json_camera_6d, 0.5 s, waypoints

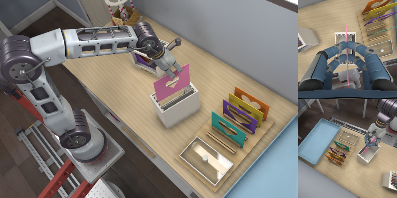R 102 -114 1100, 46 34 82, 48 68 -56, 0, tips 18 -7 146, 18 6 146, -18 7 146, -18 -8 146. Base. Camera 1195, -21 -52 -83
{"arm": {"position": [0.102, -0.114, 1.100], "rotation": [0.746, -0.648, -0.154, 0.477, 0.681, -0.556], "gripper": 0.000, "thumb": [0.018, -0.007, 0.146], "index": [0.018, 0.006, 0.146], "middle": [-0.018, 0.007, 0.146], "ring": [-0.018, -0.008, 0.146]}, "base": [0.000, 0.000, 0.000]}

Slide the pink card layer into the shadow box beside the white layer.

{"arm": {"position": [0.102, -0.114, 1.100], "rotation": [0.745, -0.649, -0.156, 0.477, 0.681, -0.556], "gripper": 0.000, "thumb": [0.018, -0.005, 0.145], "index": [0.018, 0.002, 0.144], "middle": [-0.018, 0.002, 0.144], "ring": [-0.018, -0.003, 0.144]}, "base": [0.000, 0.000, 0.000]}
